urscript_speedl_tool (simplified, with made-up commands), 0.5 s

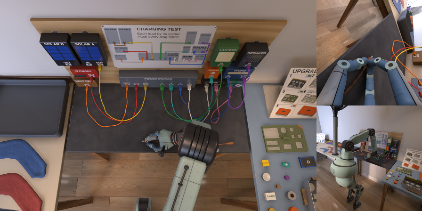R -42 1101 226, -81 58 4, -24 -40 89, 5, tips 0 -12 145, 5 3 143, -10 9 146. Base. Camera 1877, 1 94 35, 100 -1 0

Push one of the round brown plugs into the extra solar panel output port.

speedl(in_tool([0.047, 0.026, -0.014, -0.01, -0.01, 0.01]), a=5)
rq_move(255)
set_thumb([0.000, 0.011, -0.004])
set_index([-0.009, -0.005, -0.006])
set_middle([0.011, -0.011, -0.008])
set_base([0.000, 0.000, 0.000])
